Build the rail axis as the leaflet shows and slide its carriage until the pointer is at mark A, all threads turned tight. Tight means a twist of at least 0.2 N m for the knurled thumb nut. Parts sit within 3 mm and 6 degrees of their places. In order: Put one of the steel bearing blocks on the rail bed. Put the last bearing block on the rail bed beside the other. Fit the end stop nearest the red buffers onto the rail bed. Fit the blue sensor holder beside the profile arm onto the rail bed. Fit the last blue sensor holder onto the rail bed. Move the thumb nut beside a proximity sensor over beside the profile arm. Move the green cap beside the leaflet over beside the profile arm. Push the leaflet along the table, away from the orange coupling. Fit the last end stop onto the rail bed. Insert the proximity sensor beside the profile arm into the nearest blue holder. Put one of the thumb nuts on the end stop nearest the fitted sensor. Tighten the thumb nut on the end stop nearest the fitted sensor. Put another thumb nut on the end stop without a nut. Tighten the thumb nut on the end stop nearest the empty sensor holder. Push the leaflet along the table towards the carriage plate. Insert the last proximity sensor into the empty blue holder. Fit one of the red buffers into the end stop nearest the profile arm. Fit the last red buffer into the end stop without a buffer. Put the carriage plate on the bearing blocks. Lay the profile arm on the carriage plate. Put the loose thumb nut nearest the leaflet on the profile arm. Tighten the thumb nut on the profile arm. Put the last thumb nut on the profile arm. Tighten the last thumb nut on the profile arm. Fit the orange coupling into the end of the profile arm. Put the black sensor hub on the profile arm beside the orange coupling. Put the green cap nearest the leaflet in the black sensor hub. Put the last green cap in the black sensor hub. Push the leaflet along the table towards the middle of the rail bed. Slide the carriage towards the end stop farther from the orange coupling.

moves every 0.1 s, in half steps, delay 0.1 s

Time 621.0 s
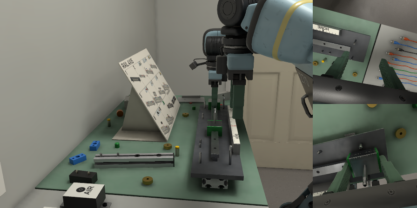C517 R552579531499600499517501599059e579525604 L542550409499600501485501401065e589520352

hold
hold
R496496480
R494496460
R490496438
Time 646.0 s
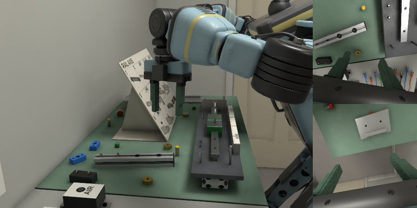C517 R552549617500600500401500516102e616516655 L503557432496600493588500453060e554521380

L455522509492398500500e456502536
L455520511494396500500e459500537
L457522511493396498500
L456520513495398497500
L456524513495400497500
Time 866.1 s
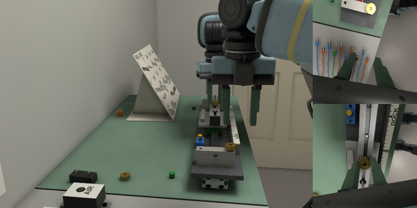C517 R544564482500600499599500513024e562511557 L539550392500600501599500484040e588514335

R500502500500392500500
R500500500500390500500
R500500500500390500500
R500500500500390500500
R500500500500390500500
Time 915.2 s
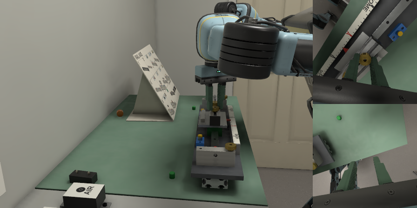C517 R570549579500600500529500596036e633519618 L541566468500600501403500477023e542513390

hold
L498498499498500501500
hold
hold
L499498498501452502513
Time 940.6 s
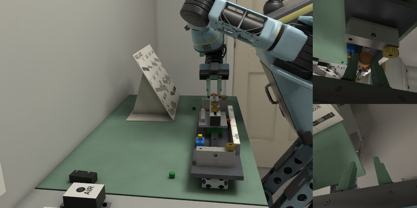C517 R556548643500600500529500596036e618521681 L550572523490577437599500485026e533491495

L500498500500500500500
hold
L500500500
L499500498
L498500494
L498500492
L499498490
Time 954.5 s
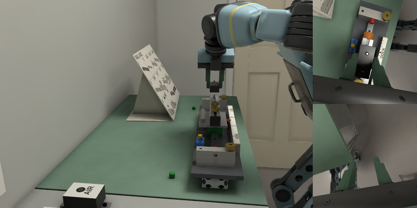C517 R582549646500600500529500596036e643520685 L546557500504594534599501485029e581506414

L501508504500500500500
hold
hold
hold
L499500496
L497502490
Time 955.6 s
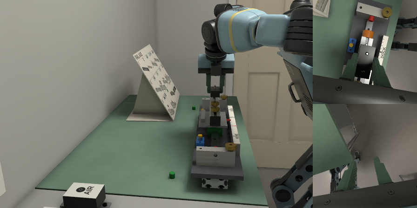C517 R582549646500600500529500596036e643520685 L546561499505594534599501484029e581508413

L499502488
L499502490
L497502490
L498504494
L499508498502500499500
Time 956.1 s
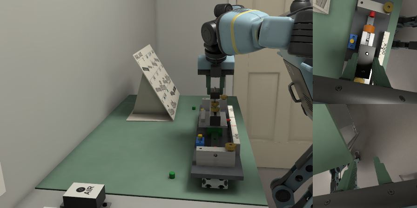C517 R582549646500600500529500596036e643520685 L546562496505594534599501484029e583509412

L500510500
L500510500
L500510500
L500514500
L500500500
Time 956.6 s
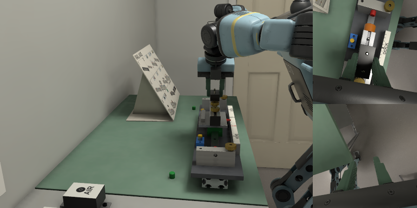C517 R582548646499600500529500596036e643520685 L546563496504594535599501484029e583510411

hold
hold
hold
hold
hold
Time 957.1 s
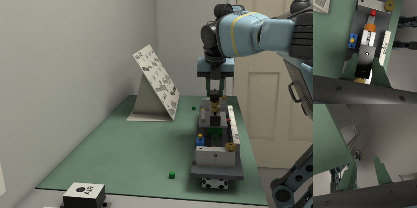C517 R582549646500600500529500596036e643520685 L546563496505594535599501484029e583510411

hold
L500496500
L501494502
L500496506
L501500510
L501500512
L503500512
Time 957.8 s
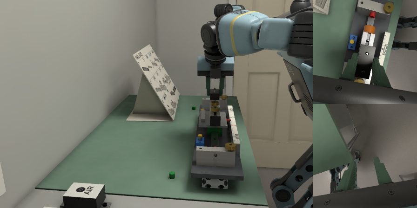C517 R582548646500600500529500596036e643520685 L546562497505594535599501484029e582510412

L503500510
L501500510
L501498512
L501498512
L501500512498500501500
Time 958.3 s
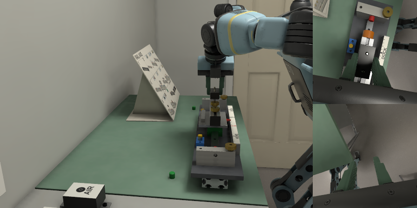C517 R582548646500600500529500596036e643520685 L546562500505594535599501484029e581509414

L501502510
L502504506
L500506500
L499508498
L500508500
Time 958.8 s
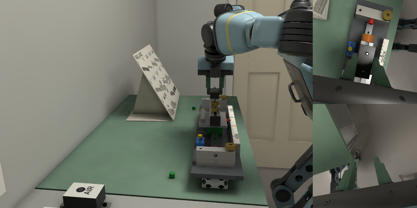C517 R582549646500600500529500596036e643520685 L547563502505594534599501484029e579509415

L500508500
L500508500
L500510500
L500508500
hold
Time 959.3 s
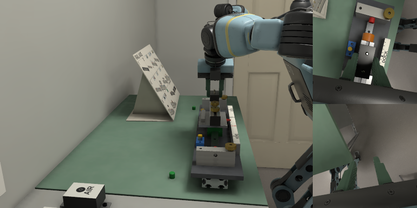C517 R582549646500600500529500596036e643520685 L547565502505594534599501484029e579510415

hold
L500500500500500500500
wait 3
L500500500500500500511
hold
hold
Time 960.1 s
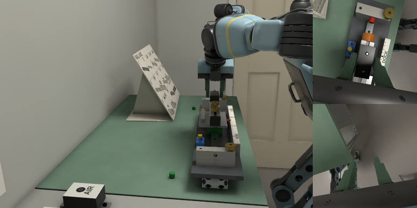C517 R582549646500600500529500596036e643520685 L547565502504594534599501484040e579510415

hold
L500494500
L500474500
L501456502
L501448504498500501500
L500458515496502499491
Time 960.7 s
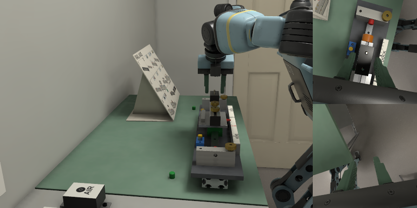C517 R582548646500600500529500596036e643520685 L547560502504594534599501484040e579508415

L497486540494504500500
L493518567490508501500e446474564
L492538592487512504500e430472594
L490544609485512505500e424474618
L490546615485512505500
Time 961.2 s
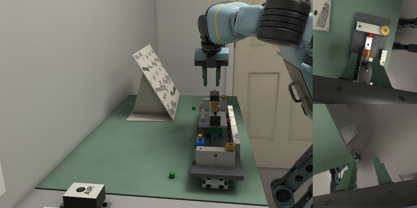C517 R582548646500600500529500596036e643520685 L545559516505596527598501479031e568502429

L491548617485514505500
L488546616483514507500
L488546616483512507500e465508650
L489548618485512506500e479512650
L490546614485512506500
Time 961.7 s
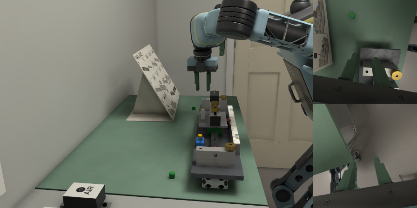C517 R582548646500600500529500596036e643520685 L542572547503599510594501467031e553501467

L488540595487512506500
L487538569491508505500
L478536538497504503500
L473534516
L482522503
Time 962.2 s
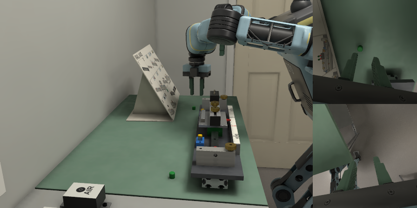C517 R582549646500600500529500596036e644520685 L538583569499600500591500459031e553508496

L494506500501500502500
hold
hold
L498518499
L498536499
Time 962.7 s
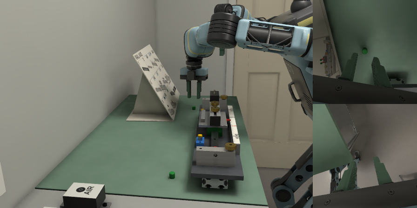C517 R582548646499600500529500596036e644520685 L536585569499600500591501459031e552510497

L500546500
L500542500
L500536500
L498526501
L500516500
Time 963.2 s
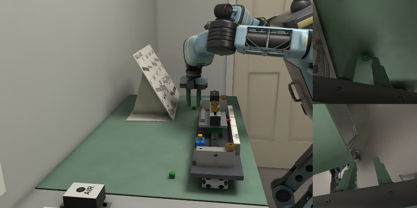C517 R582549646500600500529500596036e644520685 L536596569499600500591501459031e552516498

hold
hold
L500498500500500500469
hold
hold
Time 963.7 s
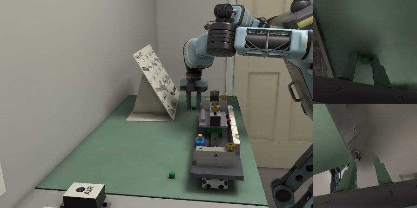C517 R582548646500600500529500596036e644520685 L536598569499600500591501459027e552517498

hold
hold
hold
L502484485
L506464465
L510440441e495446433
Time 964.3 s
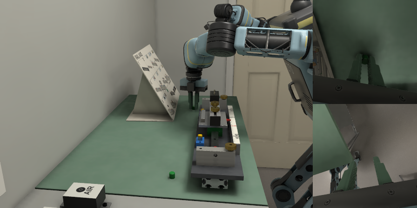C517 R582549646500600500529500596036e644520685 L536596568499600500591501458014e552516497

L512424421500500500500e499436417
L514414413e503438405
L515414410e513442402
L515422404e520448398
L516428397
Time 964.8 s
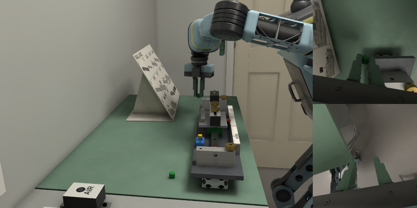C517 R582548646499600500529500596036e644520685 L539576548498600501591502459014e552501475

L518434392
L519446388
L519456386e546488388
L518466391499500498500e552494395
L516476412
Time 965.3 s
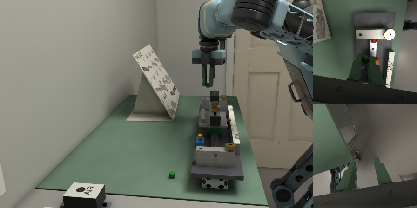C517 R582549646500600500529500596036e644520685 L544560519498600501591502459014e562493445

L512486440
L504492470
hold
hold
hold
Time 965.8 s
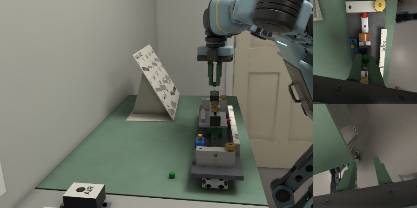C517 R582548646499600500529500596036e643521685 L547556506499600501591501459014e569494432

hold
L500504500
L500506500
L499508498
L501508498
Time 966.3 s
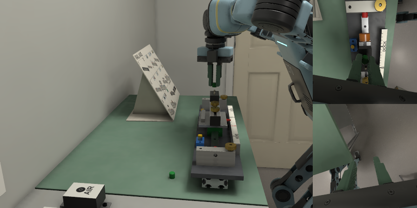C517 R582549646500600500529500596036e643521685 L547557506499600501591501459014e569495432

L502510499
L500510500
L498510501
L500510500
L500512500
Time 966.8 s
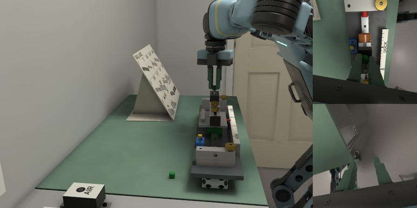C517 R582549646500600500529500596036e643521685 L547560505499600501591501459014e569496432

L500512500
L500510500
L500512500
hold
hold
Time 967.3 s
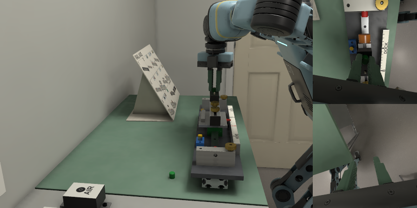C517 R582548646499600500529500596036e643521685 L547562505499600501591501459014e568497432

L500510500
hold
L498500501
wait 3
L500500500500500500500
hold
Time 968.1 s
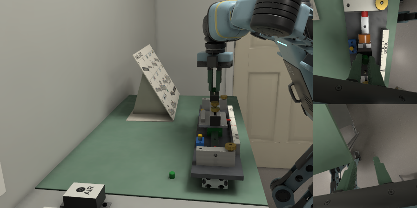C517 R582548646500600500529500596036e643521685 L547561505500600500591501459014e568497432

hold
hold
L500500500500500500511
hold
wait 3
L499488498
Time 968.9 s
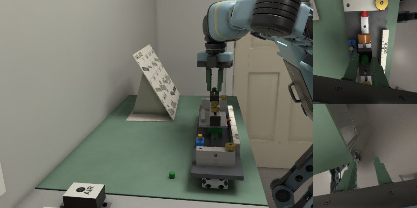C517 R582548646500600500529500596036e643521685 L547561505500600500591501459025e568497432

L496470493500500500506
L486456475
L475454449
L462470421
L449494398e541524442
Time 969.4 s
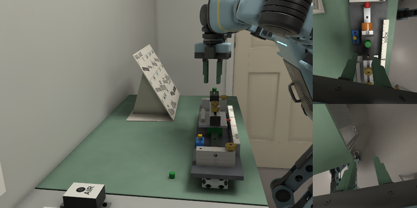C517 R582549646499600500529500596036e643521685 L543552498499600501591501459031e572496428

L442514388500496500500e543532441
L442520388500492500500e539536449
L443528390498484501500e532536459
L443536392498474501500e528534467
L446548393498460501500e522530475
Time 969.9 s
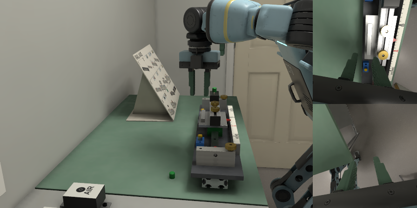C517 R582548646499600500529500596036e643521685 L528557468500600501594501467031e582504414

L449558396498448501500e517528480
L448564401501438502500e511526486
L449570405501432502500
L451572406498428501500
L452570408498430501500
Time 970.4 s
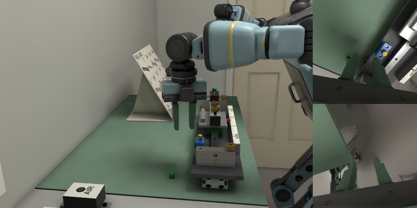C517 R582549646499600500529500596036e643521685 L515574440499600500598500520031e586512409

L458560423498440501500
L469544444498456501500
L481524470499474502500
L493510490
L498502499
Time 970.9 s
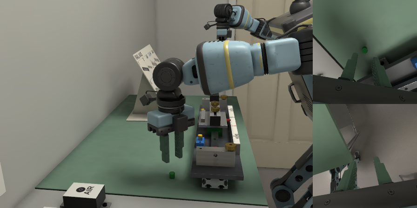C517 R582548646500600500529500596036e643521685 L507585424499600499582501557031e582517411

L500500500500500500500
hold
hold
L499512502
L499530504
L499542502
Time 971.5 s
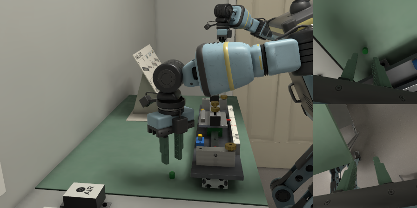C517 R582548646500600500529500596036e643521685 L507587424499600499582501557031e582517411

L498544501500498500500e490504507
L500540500e492502507
L500530500e497506503
L500520500e498512501
L498508501e500506500
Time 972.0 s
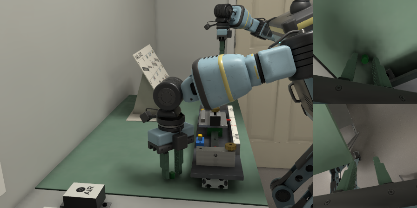C517 R582549646500600500529500596036e643521685 L507597424500600499581501558031e580519412

L500502500
L500498500500500500469
hold
hold
hold
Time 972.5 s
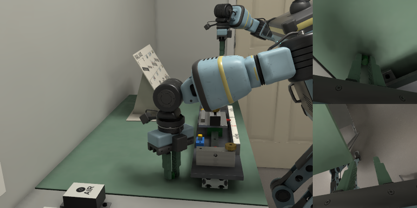C517 R582548646500600500529500596036e643521685 L507598424500600499581501558014e580520412

hold
hold
L513482502500504500500
L524462512500512500500
L521450537500532500500
L512446567500554500500
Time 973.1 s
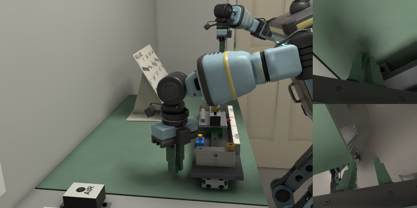C517 R582548646500600500529500596036e643521685 L510592426499600499585501552014e583519410

L504440591500568500500
L501438604500578500500e474468526
L502438608499582498500
L504438607499578498500
L516446597502564499500
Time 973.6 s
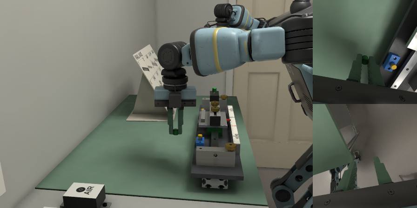C517 R582548646500600500529500596036e643520685 L511576452499600499599501487014e579512414

L530454587502546499500
L555462582500524500500e497472511
L576466582
L587466583
L587466583
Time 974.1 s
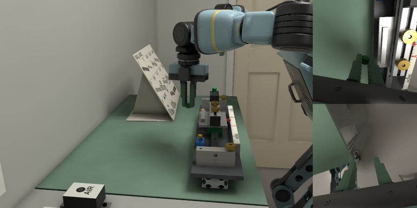C517 R582549646500600500529500596036e643521685 L524565476498600499591501459014e576505419

L584468581
L581472576e490468524
L566478560
L545484541
L521492521
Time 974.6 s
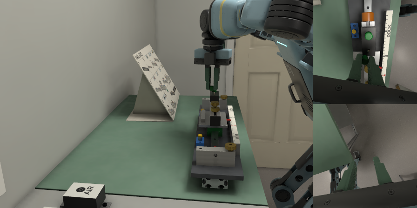C517 R582549646500600500529500596036e643521685 L544557496499600500591501459014e574498424

L506498507
hold
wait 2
L498504501
L498506501
L499508498
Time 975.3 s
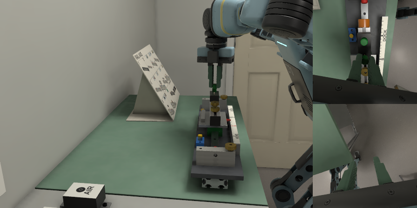C517 R582548646500600500529500596036e643521685 L546557497499600500591501460014e573497425

L499508498
L500510500502500499500
L500510500
L500510500
L500510500
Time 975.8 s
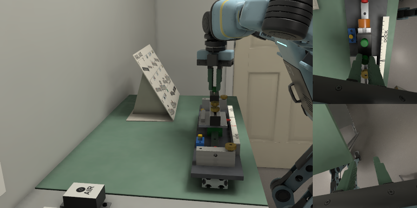C517 R582549646500600500529500596036e643521685 L546559497499600501591501460014e573499425

L500512500
L500512500
L500512500
L500510500
hold
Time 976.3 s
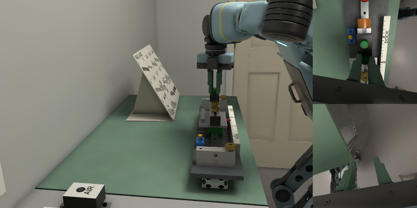C517 R582548646499600500529500596036e643521685 L546561497499600501591501460014e573500425

L498510501
hold
hold
L498500501
hold
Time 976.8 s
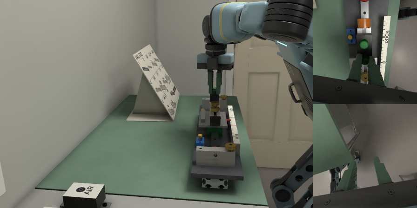C517 R582549646500600500529500596036e643521685 L546562497500600501592501460014e573500425

hold
hold
L500500500500500500500
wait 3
L500500500500500500512
hold
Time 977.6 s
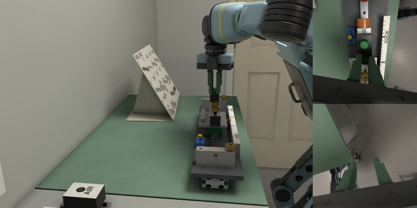C517 R582548646500600500529500596036e643521685 L546562497500600501591500460014e572500425

hold
hold
R496502499500502500464 L500496500
R479510500499514496500 L499478498501500502500
R459520502498526492500 L499458490
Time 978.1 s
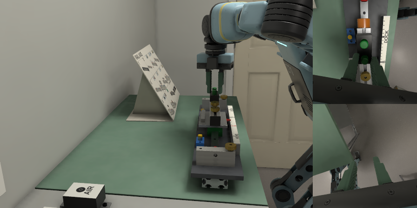C517 R581549646500600500531500595028e643521685 L546561497500600501591500460026e572500425

R432530501494542487500 L504436470
R410538499491556484500 L506430444
R398544499489562484500 L509452412e560512441
R395546498488564487500 L511484388e571536429
R393546496486566487500 L513506380e575554430
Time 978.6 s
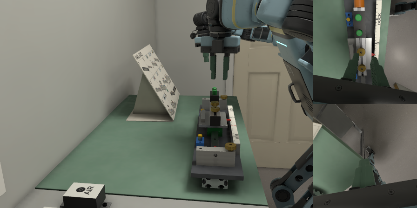C517 R559558646511599489570500572000e625523680 L547547482499600501592501460026e582499416

R391546497485566490500 L513516388e570564440
R389546499481566493500 L509518412e556556456
R389544499480566495500 L506512442
R389544499480564497500 L504506472
R398540499483558499500 L502502491
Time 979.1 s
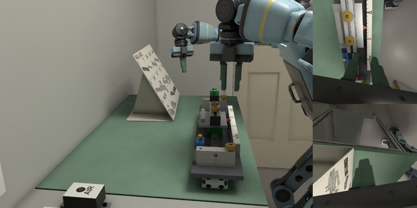C517 R530570645507594466598500518000e605528670 L550550459499600501592501460026e599513402

R421530500488546501500
R446520499492532502500
R473508500497516503500 L500500500
hold
hold
